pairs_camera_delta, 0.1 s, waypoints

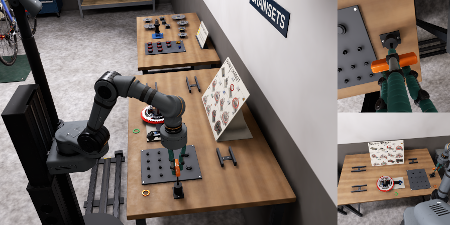R 28 221 1300, 5 82 58, 58 45 -69, 27. Base. Camera 1070, -5 -82 -57

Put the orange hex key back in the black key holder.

position x=+0 y=+3 z=+2 rotation rx=-0.1 ry=-0.5 rz=-0.5 grip=-27 | base forward=+0 left=+0 turn_left=+0.0
